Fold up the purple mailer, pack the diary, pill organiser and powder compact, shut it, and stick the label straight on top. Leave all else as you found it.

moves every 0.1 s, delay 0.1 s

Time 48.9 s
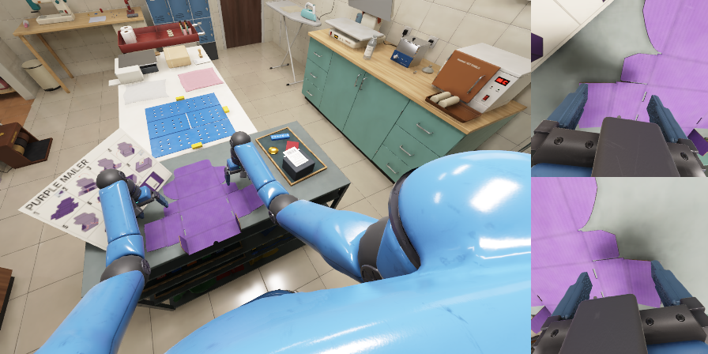C553 R477687382483598493589518541094e521636314 L381687338516598508589482541093e415634267

R534513468496500506500 L503512454502500494500
R521514469496500507500 L510517464503500492500
R507512483496500509500 L508522484504500490500
R498511495495500510500 L503520498503500492500
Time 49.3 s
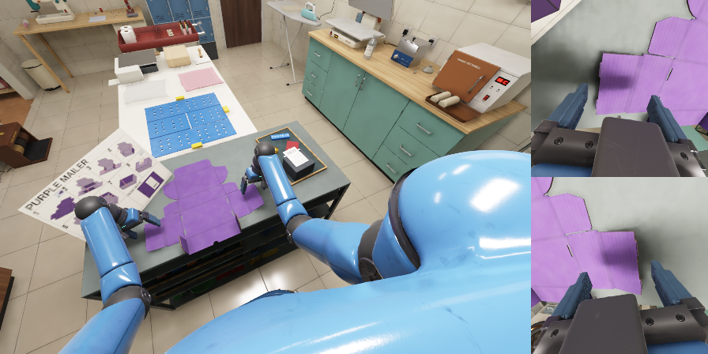C553 R486692372471595488586531540094e530644305 L383694324528595513586469540093e417642256

R495512500495500510500 L500510502502500496500
R493511499496500507500 L502505503
R493509497 L506505503
R491505494500500501500 L510505504
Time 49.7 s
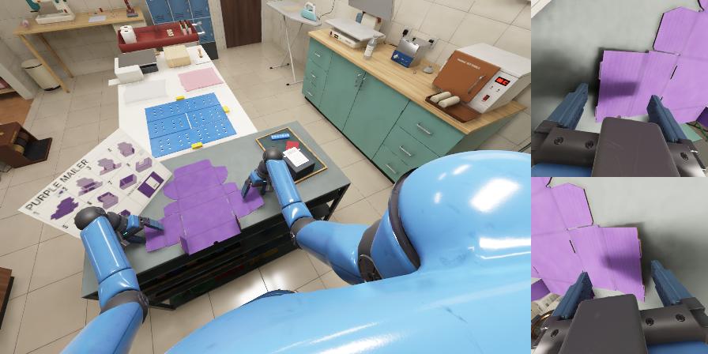C553 R484697370462591482582542538094e531644304 L385698324532594514585465539093e417642254

R488501493 L513502505
R488497494 L512496505501500498500
R491493496 L509490504502500494500
R492491496 L509487504503500493500
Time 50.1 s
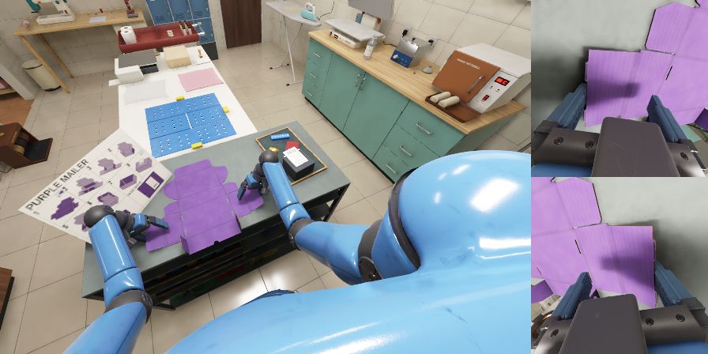C553 R480695369462591483583542538094e530644304 L389696327535592516584462539094e418642255

R490492495 L512489505
R490492495 L513490505
R490491495 L514490506
R488489495 L515489506
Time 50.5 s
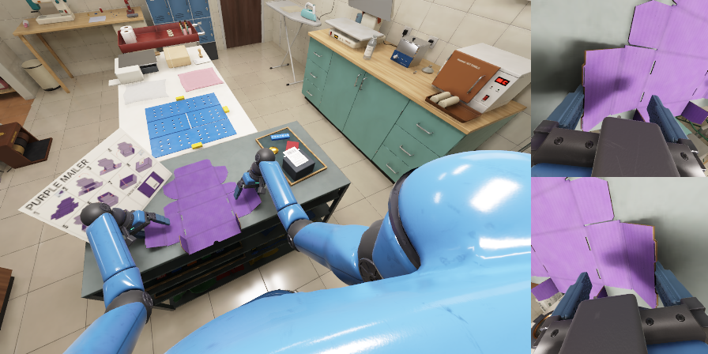C553 R476691367462591483583542538094e529644303 L393691329537591517583459539094e420643255

R486486494 L515487507
R488486494 L512487506
R493492497 L507492503
R502495501501500498500 L498495499499500502500
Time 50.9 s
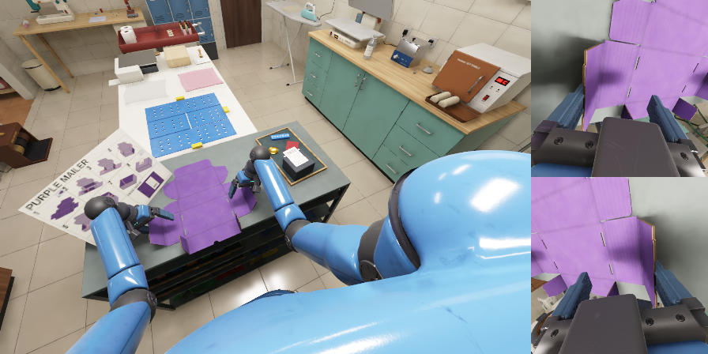C553 R472686365462591483583542538094e527644303 L398686331537591517583459539094e421643256

R513493506503500493500 L487493494496500507500
R521494511505500489500 L478494491495500511500
R525498515506500487500 L472499490494500513500
R514502521505500488500 L475502502494500512500
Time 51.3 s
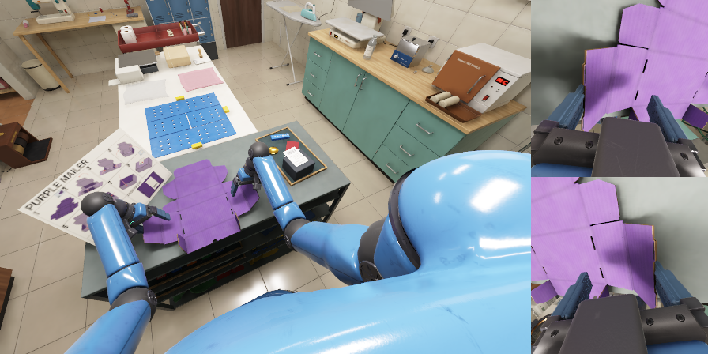C553 R480684369476596489588526540094e527643304 L389685327523597510588474541093e421642257

R492502530504500491500 L483501525496500509500
R475501534503500494500 L491501542497500506500
R468501533502500495500 L496502547498500505500
R464503524502500495500 L505503543498500505500
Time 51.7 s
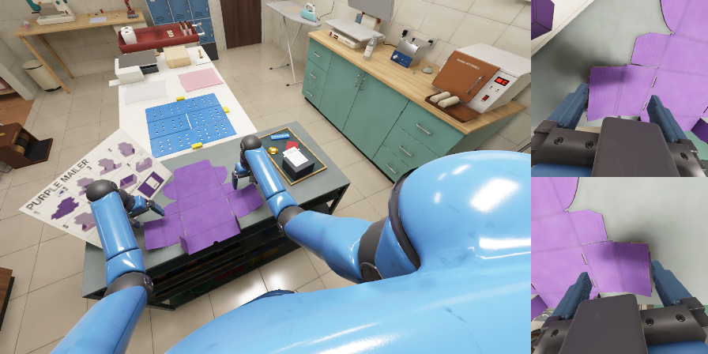C553 R472685383487599493590515541094e517633316 L384685342513599505590486542093e417633270

R460505509503500495500 L519505536498500505500
R464514498503500495500 L525514526499500505500
R476527495503500496500 L519527515499500505500
R487527496502500497500 L511527507499500504500
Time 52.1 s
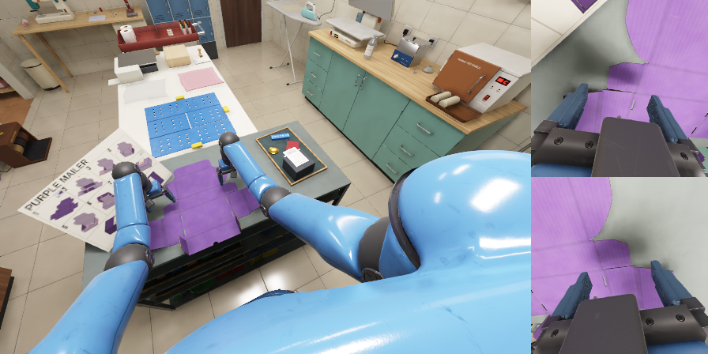C553 R458691385494600496591507542094e506623321 L392691354506600502590493542093e420625281

R495514499 L505514503
R499504500501500500500
R500500500 L500500499500500500500
L500499499
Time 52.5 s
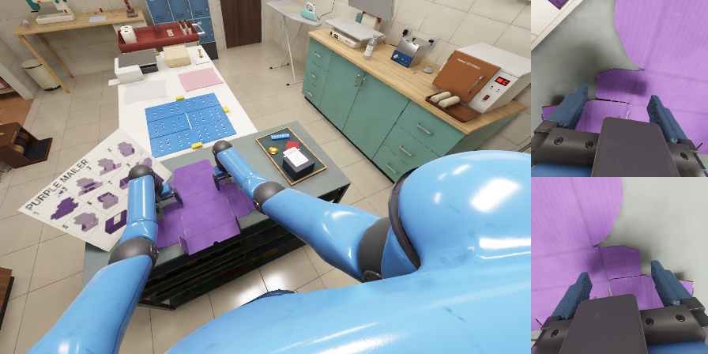C553 R456697384496600498591504542094e504622321 L394696355504600501591496542093e421625281

hold
hold
R499510499 L501510500
R498519499 L501519500
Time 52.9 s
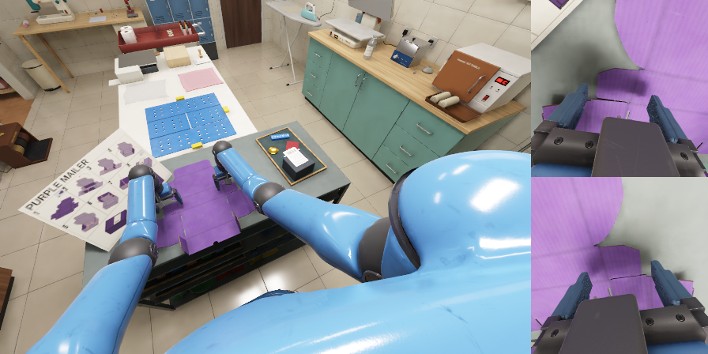C553 R456698384496600498591505542094e504621322 L394698356504600501591496542093e421624282

R498519499 L501518500
R497513499 L502512501501500500500
R494506497 L506505503
R490502495 L510502504
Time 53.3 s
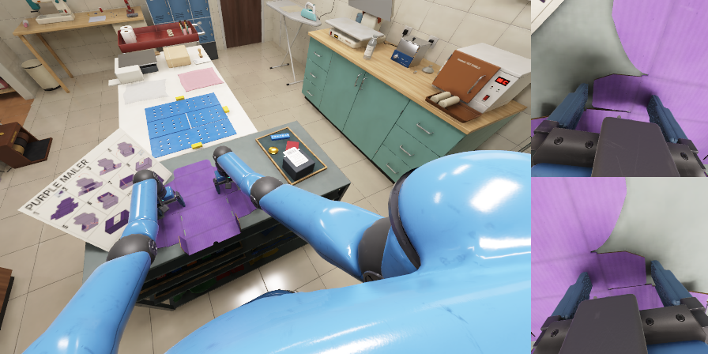C553 R455703384497600499591504542094e501616325 L394703356503600502590496542094e421623284

R491501495 L508501504
R495500498 L504499502
R495493498498500504500 L504493502502501496500
R495485497497500507500 L505485503503501493500
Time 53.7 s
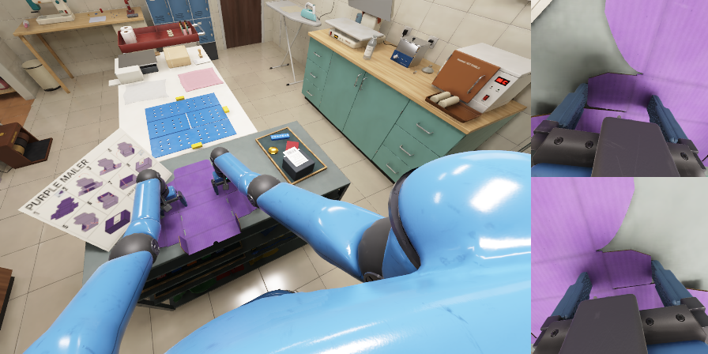C553 R454703383497600498591503542094e501618323 L396703356503600501591497542094e422624283

R493477496495500511500 L507477503505500489500
R491473495493500516500 L510473503507500484500
R489474494492500518500 L512474504508500482500
R489478493491500518500 L513478505508500482500
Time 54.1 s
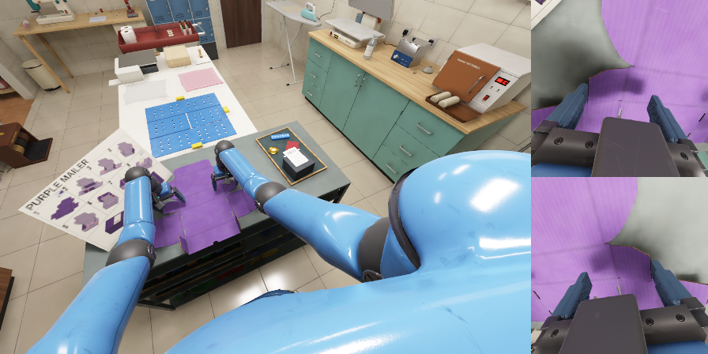C553 R451693383480597491589522540094e507624322 L398693358520597509588478541094e418626280

R492484496493500514500 L508484504507500486500
R498490499495500510500 L501490501505500490500
R516498507 L484498493
R532504514499500502500 L469503485501500498500
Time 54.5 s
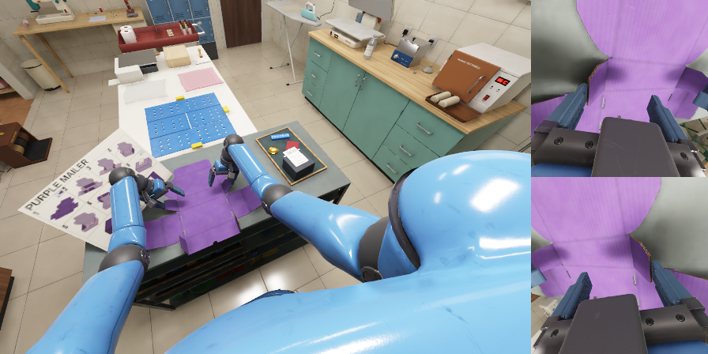C553 R450687381462591482583542538094e512625323 L400687358538591518583459538094e414626277

R524504510 L476503488
R509501503
hold
R500500500
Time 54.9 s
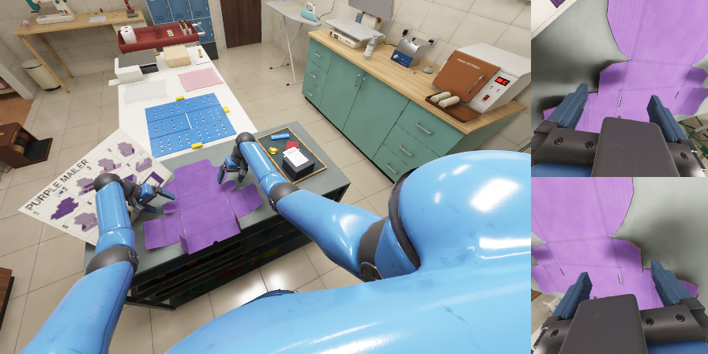C553 R458689385461590482582543537094e515626324 L391688354538591518582458538093e411625276

hold
R499501500 L501502500
R497512500501500500500 L503514502
R495523500 L505524505
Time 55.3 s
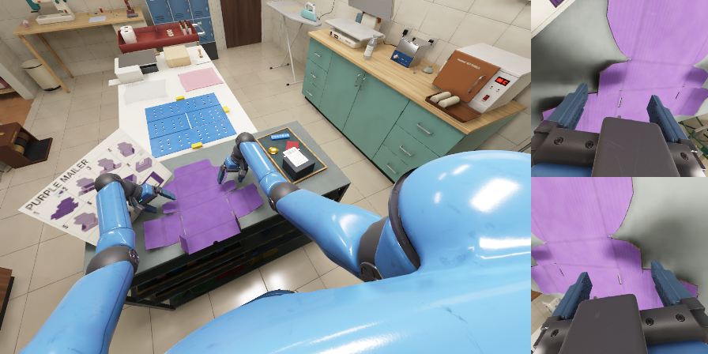C553 R457691385462591483582542538094e515625325 L392691355538591518582458538093e411624277

R493521498 L507521505499500500500
R491512497 L509512505
R489504495 L511504505
R489498494500500500460 L514498506500500500460
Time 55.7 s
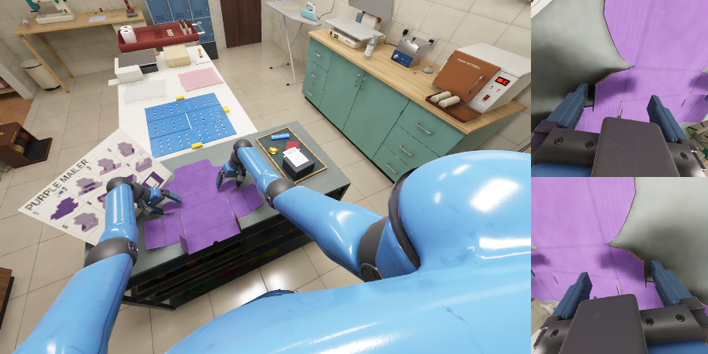C553 R454697384462591483582542538094e512623325 L396697357538591517582458538093e412621280

R495487497500500500460 L518493507501501500460
R501478500500500500460 L521488509501500500460
R498482498 L524486510
R490489495500500501460 L524486510500500500460
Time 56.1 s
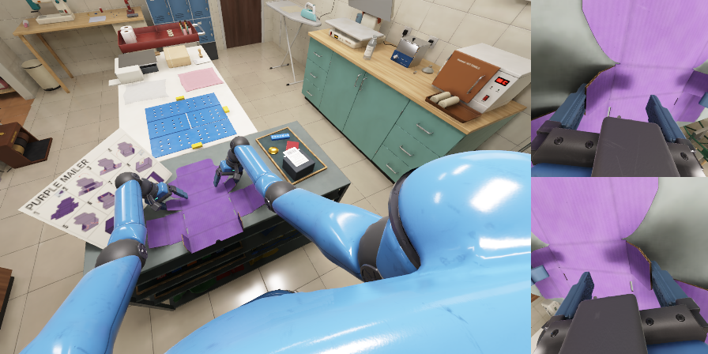C553 R452691383462591483583542538073e512625324 L405693361538591518582458538075e417624280

R485499493500499500468 L520489509500500500465
R484507493 L516493507500500499500
R484513493500500500500 L515500507
R487517494 L515506507
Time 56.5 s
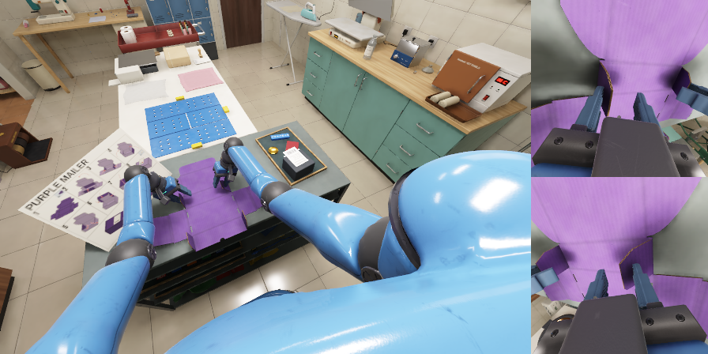C553 R445693380462591483582542538041e508623323 L413690365538591518582458538040e421625282

R490518495 L515513506
R494515496 L514517506500500500500
R497509498 L511518505
R499502499501499501510 L506516503
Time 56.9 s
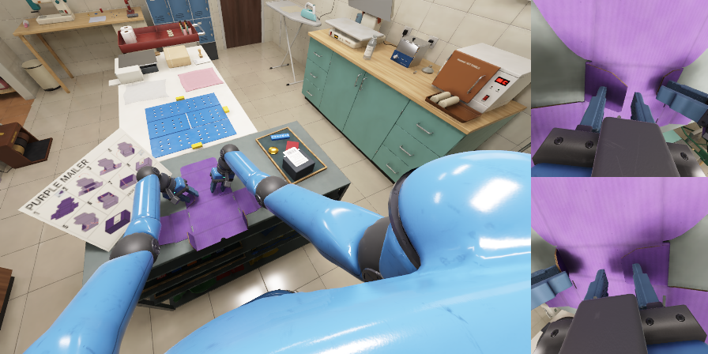C553 R442699379462591483582542538040e505619326 L418697368538591518582458538040e422622285

R499493499505495501500 L503510501
R500484498509490501500
R500478497512488501500
R501478495513487501500 L500500500
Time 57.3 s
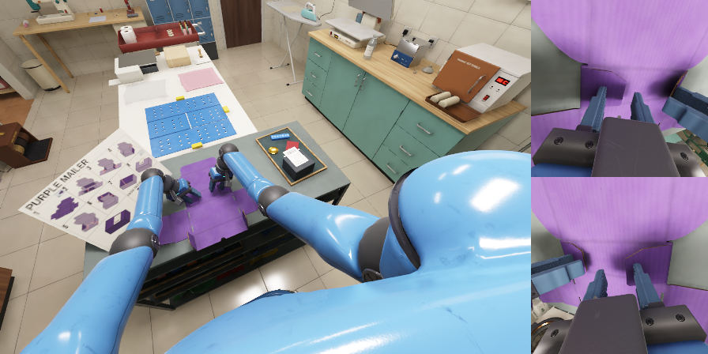C553 R442693378462592489576537553051e508627318 L419699368538591517582458538040e422620286

R505482485515485500500 L502489499
R508486474517483499500 L504477498
R509489465519480498500 L505469497
R511493458522477497500 L506463496
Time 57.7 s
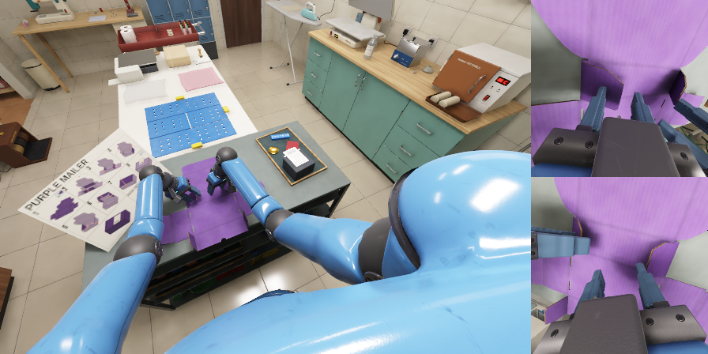C553 R445686367464593504559519578051e515640302 L421691367538591518582458538040e425626282

R511497454523476495500 L508471494503505501540
R510500453523476494500 L509490491509516505540
R509502454522475492500 L509505489513523508540
R508504454522475490500 L508511489514525509540
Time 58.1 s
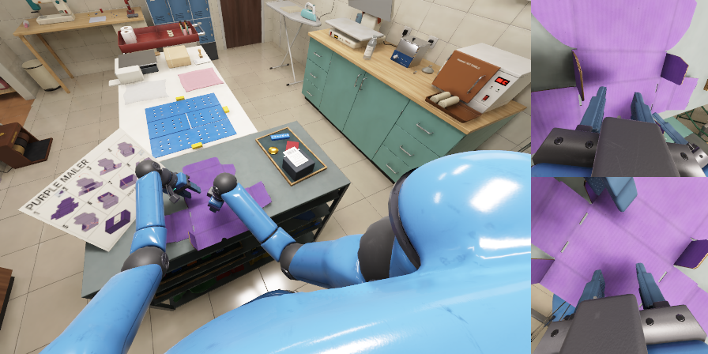C553 R449686347468592524525484595051e526651281 L424684364536591521591461515040e428633276

R509507455522476489500 L506514491514526509540
R511513456522477487500 L504516494513526509540
R512518459521478485500 L502516496513526510528
R514523462520478484500 L500517497513526511500
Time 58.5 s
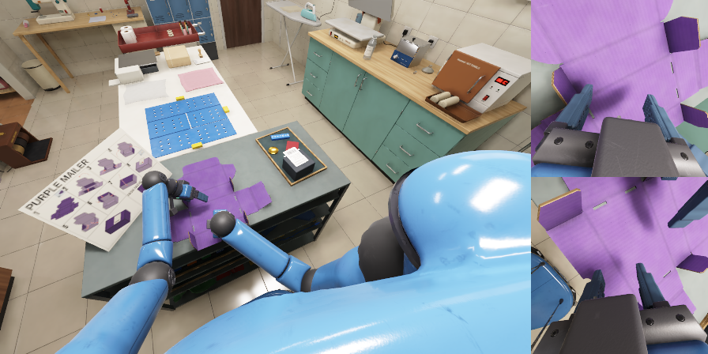C553 R454691328474586544485451586051e540654267 L426691361532591526593476471080e431638269

R512521472516483487500 L499518498513525511500
R506511487508491494500 L499517499513525511500
L499518499510521510500
L499518500505510505500
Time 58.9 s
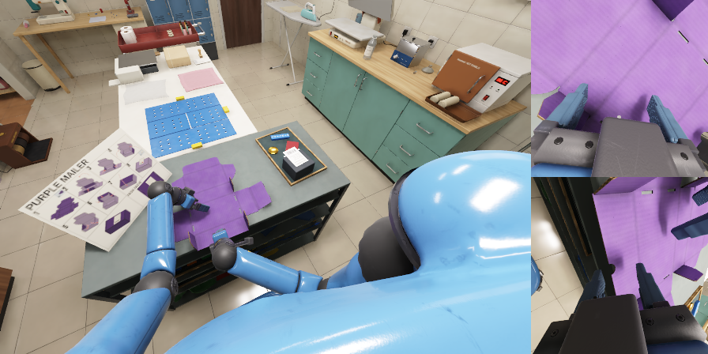C553 R457696320475582552465442574051e547654264 L426700360527591532576500435094e432641265

L500515500
L500506500500500500500
R500500500 L500505499
hold
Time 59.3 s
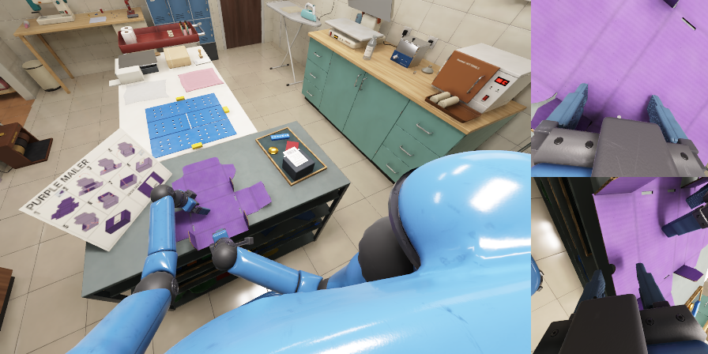C553 R457696321475582552466442574051e546654265 L425702361527590533576500435094e432641266

hold
hold
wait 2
R499501501
hold
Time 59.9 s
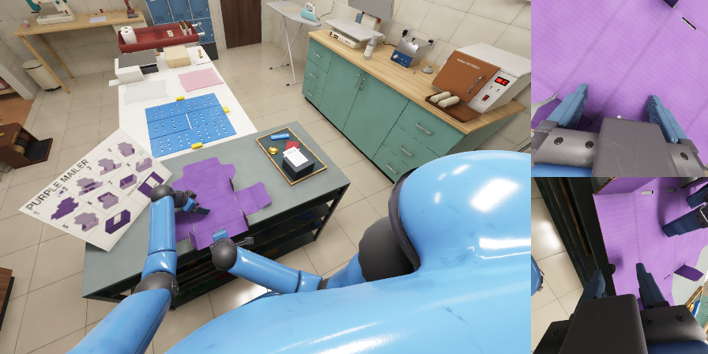C553 R457696321475582552466442574051e546654264 L425702361528590533576500435094e432641265

hold
R499500500500500499500 L500498499
L501493500
L507492503500501500500
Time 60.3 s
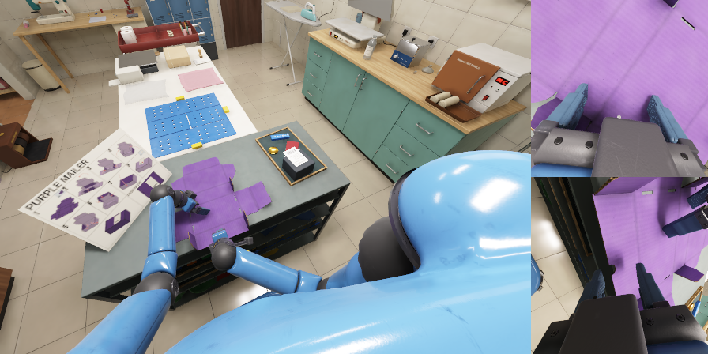C553 R456697320476582552465443574051e546654264 L426700360527591532576500435094e433641265

R501501500 L512497504500502500500
R502507503500501500500 L509506503
R503513506 L503513501
R503516508500501500500 L500510500
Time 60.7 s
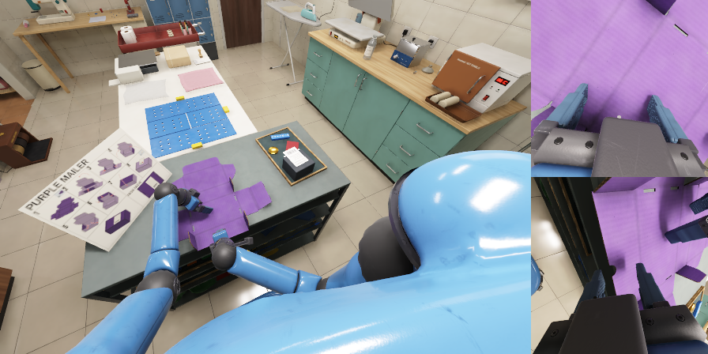C553 R457700322476582552466443574051e546654265 L429702362528591532575500434094e433640266

R502515508500502500500
R498505512
R495493516499500501500
R493478518496500502500
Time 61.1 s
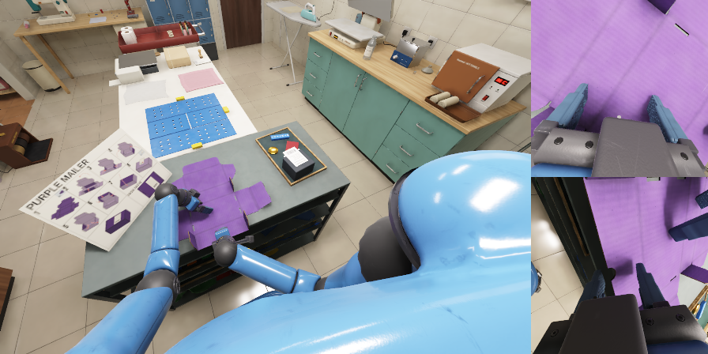C553 R457702327477582552467443575051e544654266 L429702362528590532575500434094e433640267

R492469519492500502500
R490474522488499503500
R489484522485499503500
R491493519483498501500
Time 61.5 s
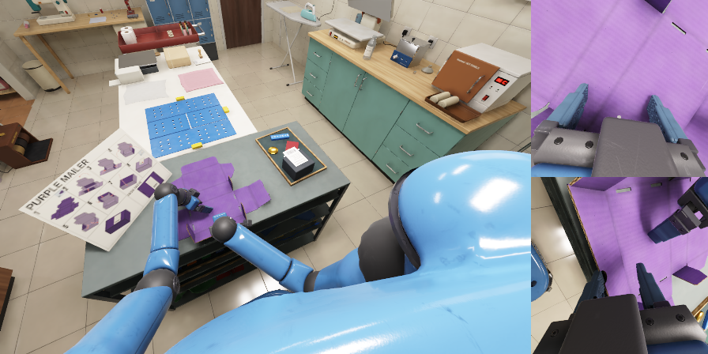C553 R454692334474589536468457584051e535653271 L429702362528590532575500434093e433640267

R492498517482498499500
R493502515482497499500
R494504513483497499464
R495507511483497499500
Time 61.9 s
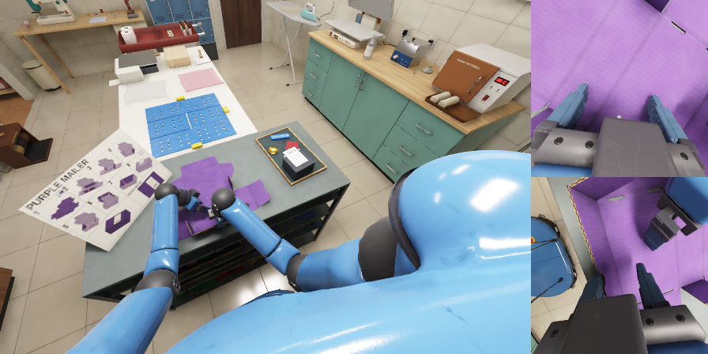C553 R451692340474596506464485592050e525650283 L429702363528590533575500434093e433640267

R496509509483496500500
R499514504489497499500
R503518496495499499500
R504514492498500500500
